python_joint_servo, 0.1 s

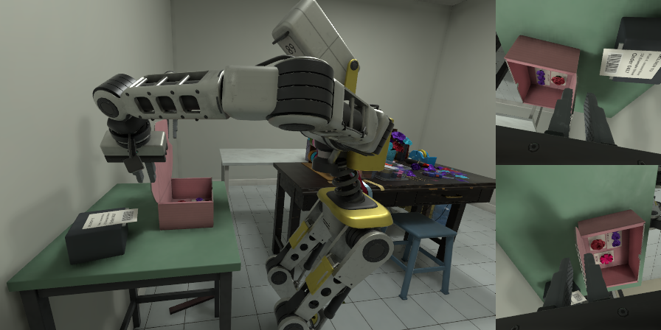R joints 108 18 -106 40 -57 93 -74, 594 -157 1041, -2 26 -97, -99 -11 0, 16. L joints 109 43 -112 68 -44 73 -68, 558 213 996, 6 -54 -84, 99 11 0, 16. Torso joints 361. Base. Camera 359 728 1169, -7 -96 -26, -100 6 4
right.servo_j([1.891, 0.310, -1.847, 0.694, -0.989, 1.622, -1.293])
right.gripper.move(0.016)
left.servo_j([1.898, 0.755, -1.957, 1.183, -0.767, 1.266, -1.185])
left.gripper.move(0.016)
torso.move(0.361)
base.move(0.000, 0.000, 0.000)

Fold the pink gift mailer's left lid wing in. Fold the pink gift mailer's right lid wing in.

right.servo_j([1.863, 0.330, -1.850, 0.754, -1.000, 1.570, -1.270])
left.servo_j([1.874, 0.737, -1.976, 1.204, -0.764, 1.211, -1.180])
